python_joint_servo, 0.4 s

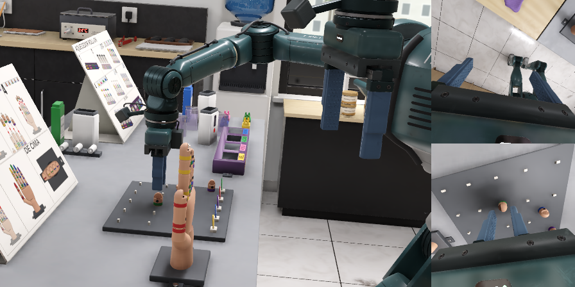R joints 92 47 -105 86 93 -77 55, 516 -273 62, -1 0 -100, -27 -96 1, 28. L joints -15 125 33 105 126 -94 31, 379 340 332, 0 0 -100, 0 -100 0, 110. Torso joints 358. Base. Camera 684 1033 512, -20 -94 -27, -98 19 7
right.servo_j([1.608, 0.813, -1.829, 1.501, 1.616, -1.350, 0.952])
right.gripper.move(0.028)
left.servo_j([-0.259, 2.175, 0.571, 1.828, 2.198, -1.637, 0.534])
left.gripper.move(0.110)
torso.move(0.358)
base.move(0.000, 0.000, 0.000)

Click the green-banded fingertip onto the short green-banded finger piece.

right.servo_j([1.591, 0.808, -1.832, 1.496, 1.603, -1.333, 0.950])
